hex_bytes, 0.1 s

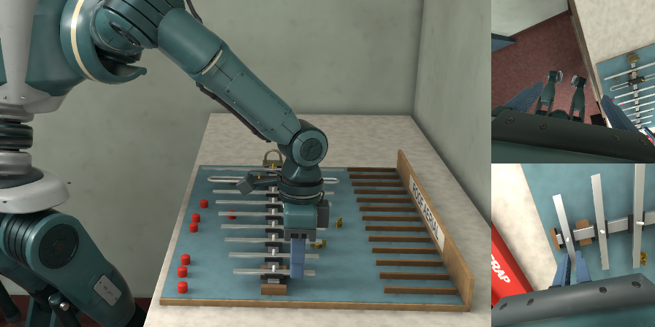R 83 517 930, -1 100 0, 4 0 100, 11. L -226 227 1535, 0 100 0, 82 0 -57, 110. Base. Camera 564, 0 34 94, 100 0 0

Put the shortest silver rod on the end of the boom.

800800800800800800C3C800800800800800800000800800800
